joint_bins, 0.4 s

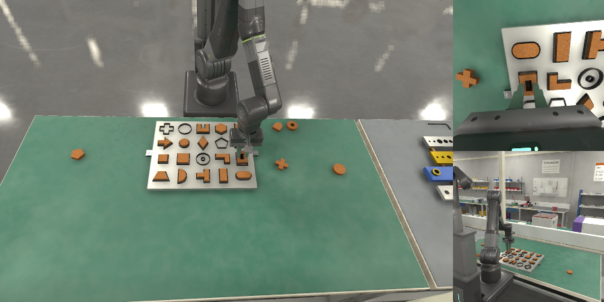R joints -25 30 106 0 43 24, 436 103 57, 0 0 -100, 1 -100 -1, 19. Torso joints 422. Base. Camera 1004 -47 853, -59 9 -80, 6 100 7

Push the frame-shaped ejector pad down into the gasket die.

128 131 129 128 124 128 35 128 128 128 128
